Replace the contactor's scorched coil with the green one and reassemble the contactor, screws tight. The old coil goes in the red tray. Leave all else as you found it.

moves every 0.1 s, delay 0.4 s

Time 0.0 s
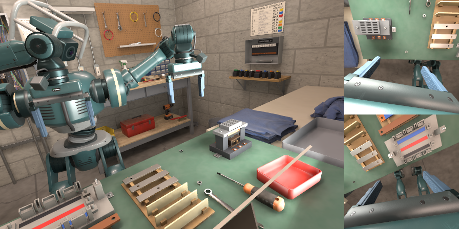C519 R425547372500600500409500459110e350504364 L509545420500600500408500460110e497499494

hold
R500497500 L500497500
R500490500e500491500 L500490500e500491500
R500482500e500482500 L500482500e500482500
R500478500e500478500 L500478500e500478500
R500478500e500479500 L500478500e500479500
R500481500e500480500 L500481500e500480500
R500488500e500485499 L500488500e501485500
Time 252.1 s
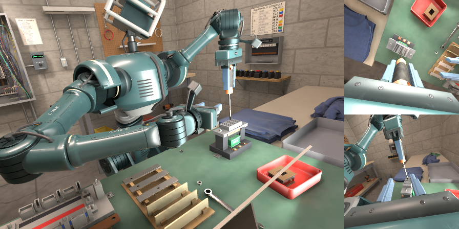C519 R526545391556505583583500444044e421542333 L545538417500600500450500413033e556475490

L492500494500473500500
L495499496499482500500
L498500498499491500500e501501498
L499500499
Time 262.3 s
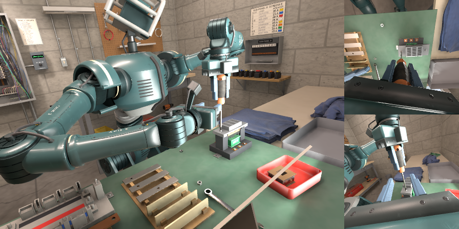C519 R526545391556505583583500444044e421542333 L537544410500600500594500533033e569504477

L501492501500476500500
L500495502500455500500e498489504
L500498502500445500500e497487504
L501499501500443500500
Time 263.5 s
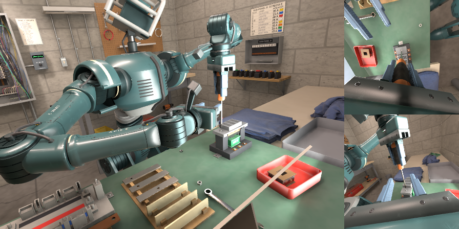C519 R526545391556505583583500444044e421542333 L537542412500600500458500591033e566493481

L499499499500443500500
L499498499500443500500e491484502
L499499499500443500500
L499499499500443500500e489484502
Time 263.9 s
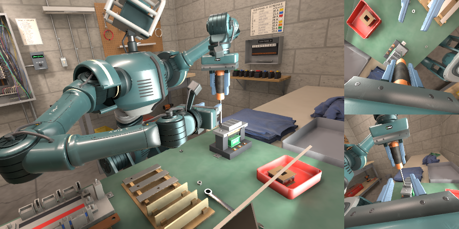C519 R526545391556505583583500444044e421542333 L536541412500600500404500527033e563486482

L500499499500444500500
L501498498500444500500e487483502
L501498499500443500500
L501498499500443500500e485483501
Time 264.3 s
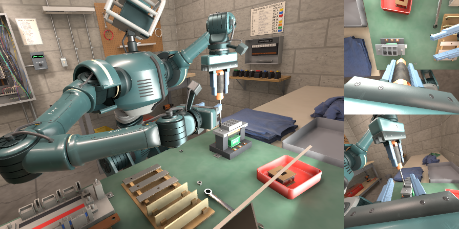C519 R526545391556505583583500444044e421542333 L536541411500600500418500443033e558479483

L501499499500444500500
L501499499500448500500e484485500
L501499500500467500500
L500499500500489500500
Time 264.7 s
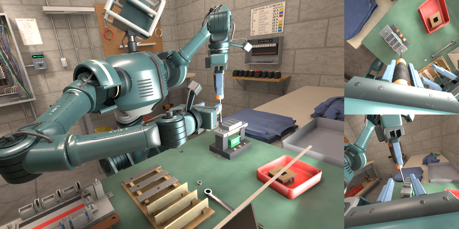C519 R526545391556505583583500444044e421542333 L536540411500600500480500402033e554474483

hold
hold
L498507499
L497514498499500499500
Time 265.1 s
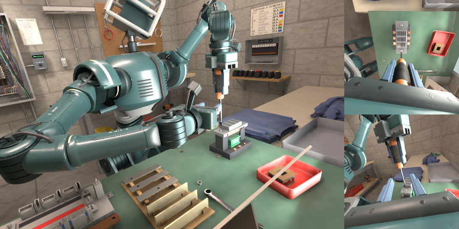C519 R526545391556505583583500444044e421542333 L537540411500600500541500409033e548468483

L498514499
L499510500500504500500
L499506500500524500500
L499504500500546500500e514514500
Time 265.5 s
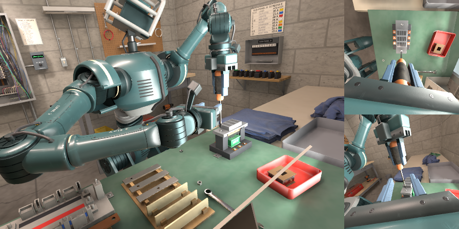C519 R526545391556505583583500444044e421542333 L536543410500600500540500409033e548469482

L499504500500556501500e516516501
L499504501500557501500e517518501
L499505501500557501500e517519501
L500505501500558501500e516519501
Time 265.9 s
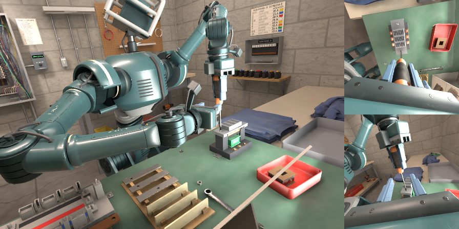C519 R526545391556505583583500444044e421542333 L536545410501600500517500401033e550470481

L500505501500558501500e514519500
L500505501500558501500e513519500
L500505501500558501500e512519499
L500505502500557501500e512519499
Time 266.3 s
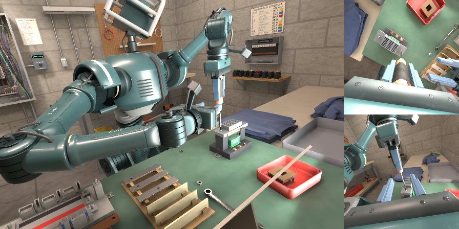C519 R526545391556505583583500444044e421542333 L535544411501600500427501431033e557479482

L501505502500557501500e511518499
L501505501501558501500e509517498
L501505501501558501500e508517497
L501505501501558501500e507517497
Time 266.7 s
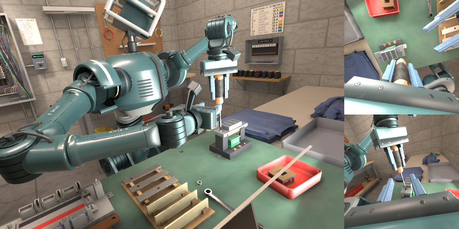C519 R526545391556505583583500444044e421542333 L536544411501600500401501511033e562486481

L501505501501558501500e507517497
L501505501501557501500e506516497
L501505500501557501500e505514497
L501505500501558501500e505515496
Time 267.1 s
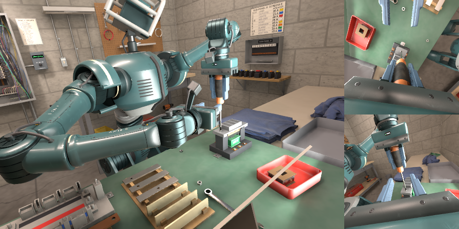C519 R526545391556505583583500444044e421542333 L536544411501600500445501584033e565492481

L501506500501558501500e505515497
L501506500501557501500e504514497
L500506500501557500500e503514496
L500506500501554500500e503513496
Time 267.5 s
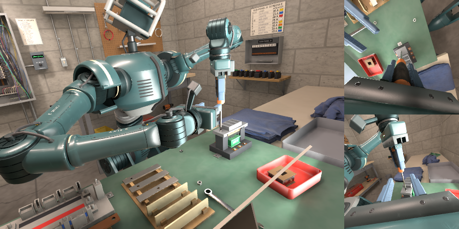C519 R526545391556505583583500444044e421542333 L537544411501600500529500596033e567498479

L500506500501534501500
L501506500501512501500
hold
L500506501
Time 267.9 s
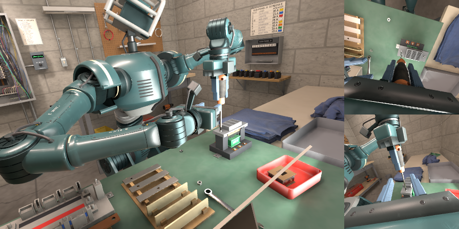C519 R526545391556505583583500444044e421542333 L537544411501600499586499551033e568501478

L500505501
L500499501
L500494501501497500500
L500492501501476500500
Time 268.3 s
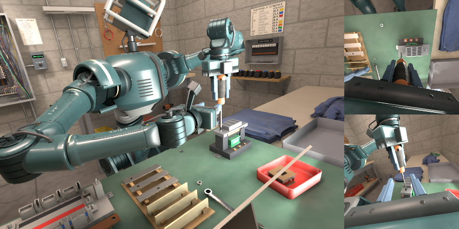C519 R526545391556505583583500444044e421542333 L537544410500600500594500533033e569503477

L500495501500454500500e497488504
L501498502500446500500e497486506
L500498502500444500500
L500498501500443500500e497488504
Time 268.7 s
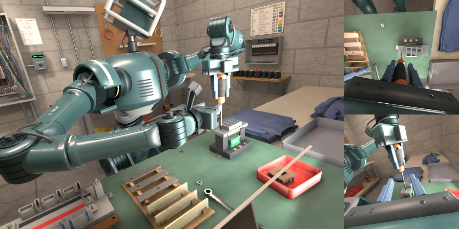C519 R526545391556505583583500444044e421542333 L537543411500600500592500539033e568503477

L500499501500443500500
L499499500500443500500e495486504
L499499500500443500500
L499498500500443500500e494486504
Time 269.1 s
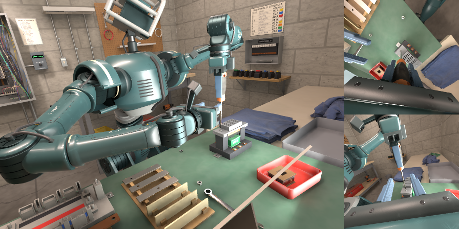C519 R526545391556505583583500444044e421542333 L537542411500600500533500594033e567498479

L499498500500443500500
L499499500500444500500e493485503
L499499500500444501500
L499499500500443501500e491484503
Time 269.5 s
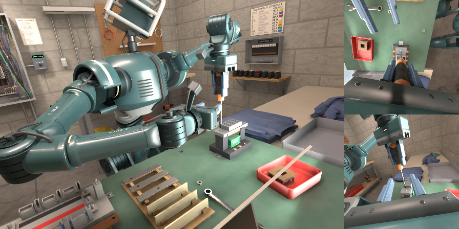C519 R526545391556505583583500444044e421542333 L536542412500600500449500586033e565492481

L500499499500443500500
L500498498500443500500e488483501
L500498499500443500500
L501498499500443500500e487484501
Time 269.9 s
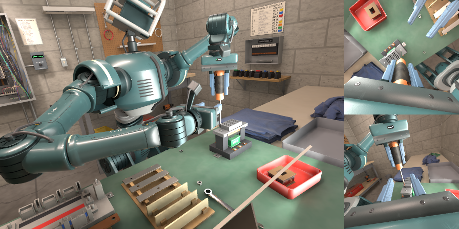C519 R526545391556505583583500444044e421542333 L536541412499600500400499505033e561484483

L501499499500443500500
L501499499500444500500e485483500
L501498499500444500500
L501498499500443500500e482483500
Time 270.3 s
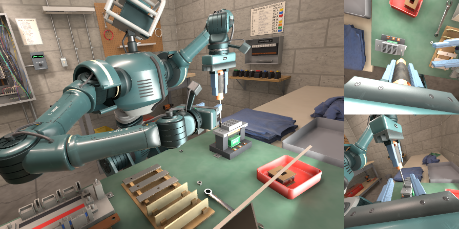C519 R526545391556505583583500444044e421542333 L536541411500600499432500426033e556476483

L502499500500447500500e490490500
L501499500500467500500
hold
L500500500
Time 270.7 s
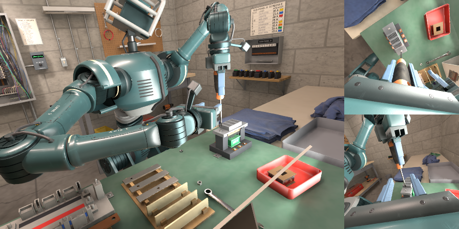C519 R526545391556505583583500444044e421542333 L537540411500600500512500401033e549469483

hold
L500501500
L498507499500500501500
L496514499
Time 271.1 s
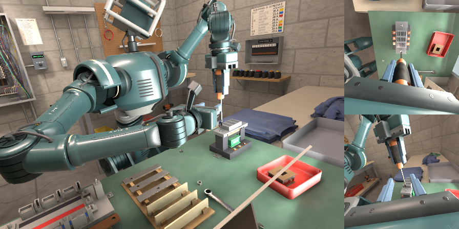C519 R526545391556505583583500444044e421542333 L537540411501600500540500409033e548468483

L497514499
L499509499500504500500
L499505500499524500500
L499504500499546501500
L500504500500555501500e517519501
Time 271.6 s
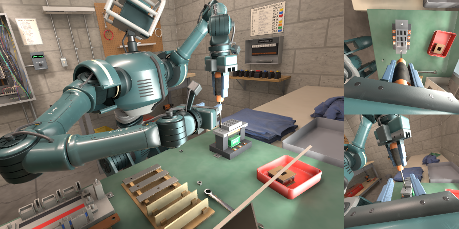C519 R526545391556505583583500444044e421542333 L536543410500600500540500409033e549469482

L500505501500557501500e515518500
L499505501500558501500e515518500
L500505501500558501500e514518500
L500505501500557501500e514519500
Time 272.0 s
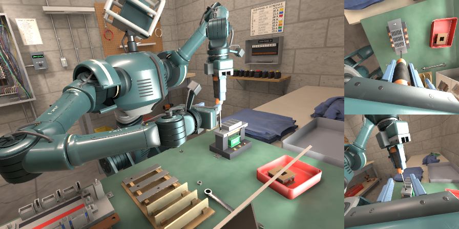C519 R526545391556506583583500444044e421542333 L536545410500600500495500400033e554475481

L500505502500558501500e513519500
L500505502500558501500e511518499
L501505501500558501500e510517499
L501505501501557501500e510517498
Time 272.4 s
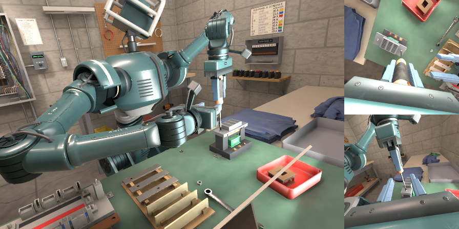C519 R526545391556505583583500444044e421542333 L536545411500600500420500439033e559482481

L501505501501557501500e509518498
L501505501500558501500e508517498
L501505501500558501500e507516498
L501505501500558500500e507516498
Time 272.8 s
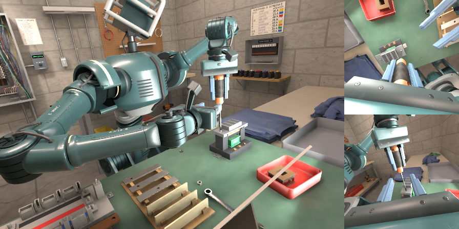C519 R526545391556505583583500444044e421542333 L536545411501600500401501511033e562487481

L501505500501558500500e506516497
L502505500501557501500e505515497
L502506500501558501500e505515497
L501506500501558500500e504514496
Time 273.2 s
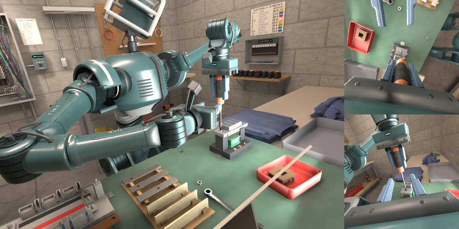C519 R526545391556505583583500444044e421542333 L536545411501600500454501589033e566494480

L501506500501557500500e504514497
L501506500501558500500e504514498
L501506500501554500500e503513497
L501506500501533500500e502509498
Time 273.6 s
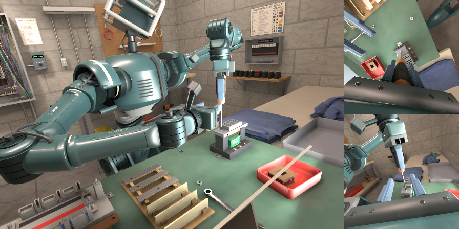C519 R526545391556505583583500444044e421542333 L537545411501600500528500596033e568498479

L501506500501512500500e501504499
hold
hold
L501499501
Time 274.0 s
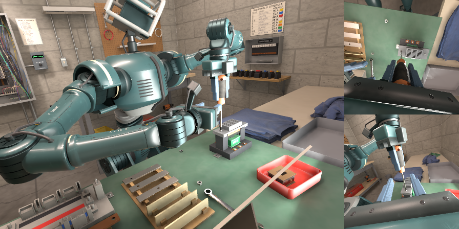C519 R526545391556505583583500444044e421542333 L537545411501600499591500542033e569503478

L501494501501496500500
L501492501501476500500
L500495501500454500500e497488503
L500498502500445500500e497487505
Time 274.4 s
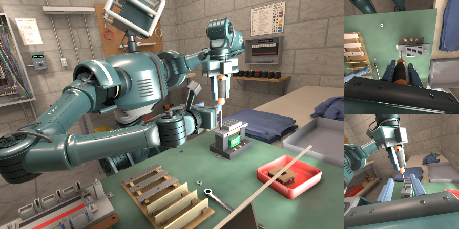C519 R526545391556505583583500444044e421542333 L537545410501600499595500532033e569504477

L500498502500443500500
L500498501500443500500e497488504
L500499501500443500500
L499499501500444500500e495486504
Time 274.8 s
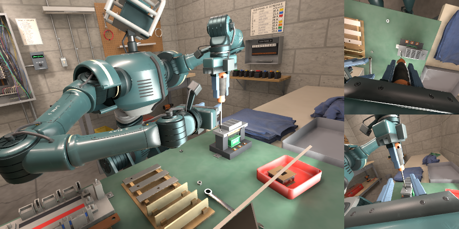C519 R526545391556505583583500444044e421542333 L537542411501600500569500572033e568499479

L499499500500443500500
L499498500500443500500e494486503
L500499500500443500500
L499499500500443500500e493485503
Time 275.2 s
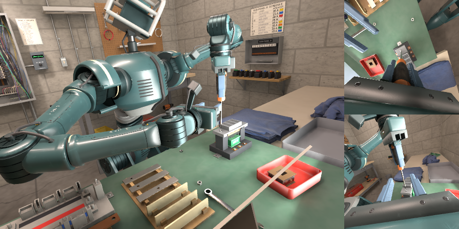C519 R526545391556505583583500444044e421542333 L537542412500600500500500600033e567496480

L499498500500444500500
L499498499500444500500e491485502
L500499499500443501500
L500499499500443501500e490484502
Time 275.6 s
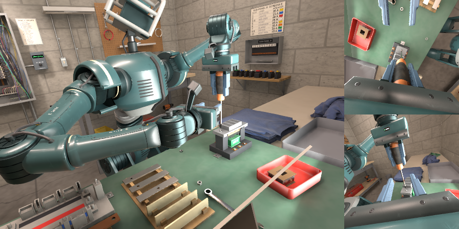C519 R526545391556505583583500444044e421542333 L537542412500600500417500556033e563488482

L500499499500443500500
L500498499500444500500e488483501
L501498499500444500500
L501498499500443500500e485483501
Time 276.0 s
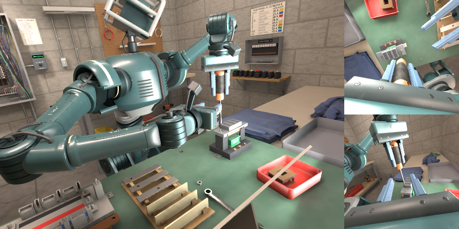C519 R526545391556505583583500444044e421542333 L536541411499600500404499472033e559481483

L501499499500443500500
L501499499500443500500e483483500
L501499500500447500500
L501499500500467500500e495495501
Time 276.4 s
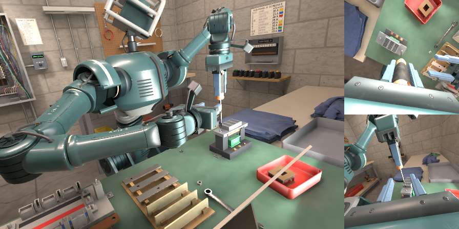C519 R526545391556505583583500444044e421542333 L537541411500600500459500409033e553474483

hold
L501500500500499500500
hold
L499501500
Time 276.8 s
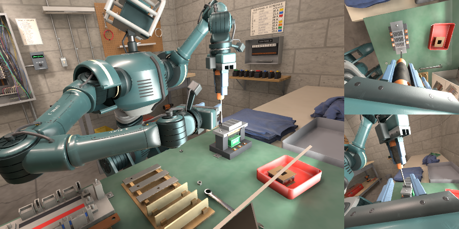C519 R526545391556505583583500444044e421542333 L537540411500600500537500407033e548468483

L497507499
L495513498
L497513498
L499509499500504500500
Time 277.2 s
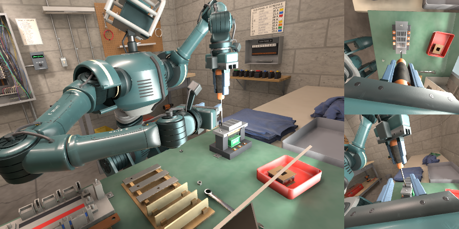C519 R526545391556505583583500444044e421542333 L537540411500600500541500409033e549469483

L499505500500524500500
L499504500500546500500e514513501
L500504501500556501500e516516501
L500504501500557501500e516518501
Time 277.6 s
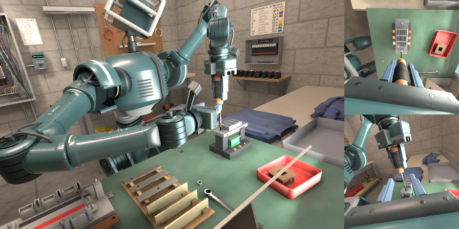C519 R526545391556505583583500444044e421542333 L536545410500600500540500408033e549470481

L500504501500557501500e516519501
L500504502500558501500e515519501
L500504502500558501500e514518501
L500504502500558501500e513518500
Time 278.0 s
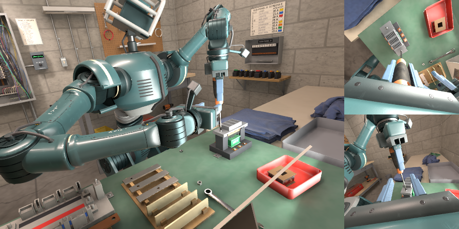C519 R526545391556505583583500444044e421542333 L535545410501600500464501407033e555476481

L501504501500557501500e511517500
L501505501500558501500e511518500
L501505501500558501500e510518499
L501505501500558501500e509517499
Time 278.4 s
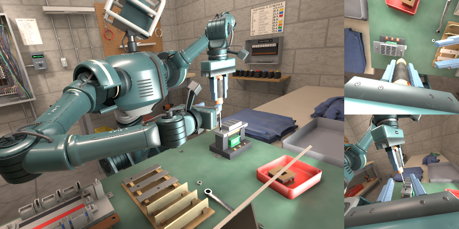C519 R526545391556505583583500444044e421542333 L535545411501600500405501468033e560483481

L502505501500558501500e508517498
L502505500500558501500e508517498
L502505500500557500500e507517497
L501505500500557500500e506516497
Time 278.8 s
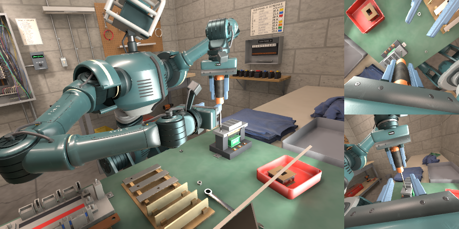C519 R526545391556505583583500444044e421542333 L536545411500600500415500552033e564489481

L501505500500558500500e505515497
L501505499501558500500e504514496
L501505499501558501500e504514496
L501505499501557501500e504514497
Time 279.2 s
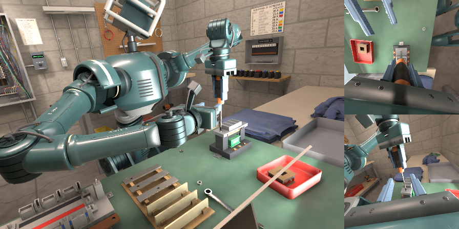C519 R526545391556505583583500444044e421542333 L537545411501600500485500599033e567496480

L501505499500557501500e503513496
L500505499500554500500e503512497
L500505500500534500500
hold
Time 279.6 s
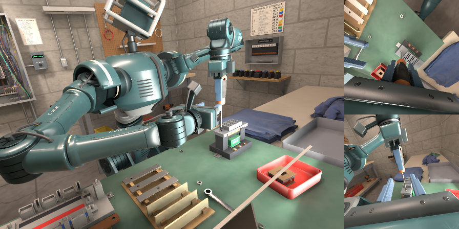C519 R526545391556505583583500444044e421542333 L537545411500600500566500575033e568501478

hold
hold
L500499500
L501493500501496500500
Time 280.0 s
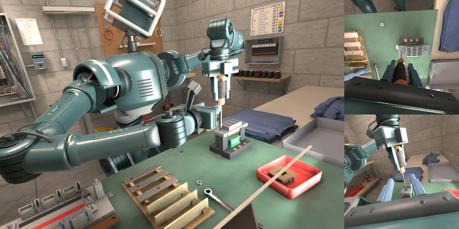C519 R526545391556505583583500444044e421542333 L537545410500600499594500533033e569503477

L501492501501476500500
L500495502500455500500e498489505
L501498502500446500500e497486506
L501498501500444500500
L500498501500442500500
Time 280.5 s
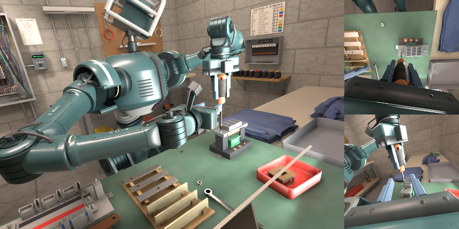C519 R526545391556505583583500444044e421542333 L537543410500600500588500548033e568502477

L499499502500443500500e496487505
L499499502500444500500
L499498501500443500500e495486504
L499499500500443500500
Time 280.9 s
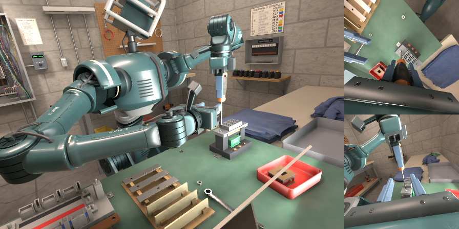C519 R526545391556505583583500444044e421542333 L537542411500600500522500598033e567497479

L499499500500443500500e493485503
L499499500500443500500
L499498500500443500500e492484502
L499498499500443500500
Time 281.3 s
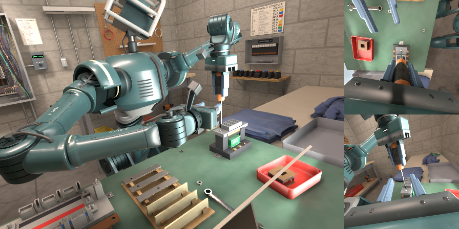C519 R526545391556505583583500444044e421542333 L537542412500600500440500580033e565491481

L499498499500443500500e490484502
L500499499500444501500
L500499499500443501500e488483502
L500499499500443500500
